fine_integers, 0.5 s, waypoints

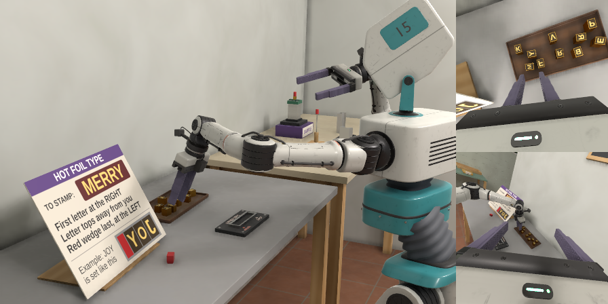R 396 73 399, 39 90 -22, 91 -33 26, 128. L 542 519 64, 32 18 -93, 32 -94 -7, 39. Base. Camera -892 1556 644, 73 -64 -23, -66 -75 1
39611,7336,39881,-15887,-13853,-15163,12800,54240,51920,6409,-29292,-4625,-5229,3941,0,0,0

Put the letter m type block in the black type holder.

39615,7340,39877,-15888,-13852,-15162,12800,55639,53040,3216,-29293,-4635,-5225,3941,-18,-2,2
